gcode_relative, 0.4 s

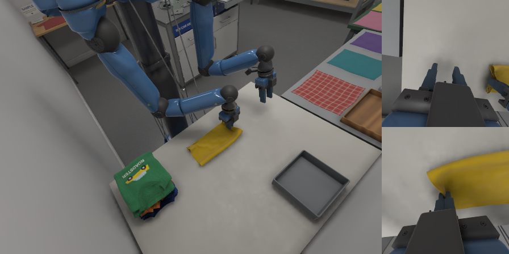R 345 97 26, 0 2 -100, 0 -100 -2, 5. L 388 309 101, 24 -4 -97, 0 -100 4, 39. Base. Camera 760 -329 796, -56 28 -78, 61 77 -16

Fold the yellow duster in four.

T1 G91 G1 X0.1 Y-18.7 Z33.6 A7.4 B0.3 C0.1 S0.0
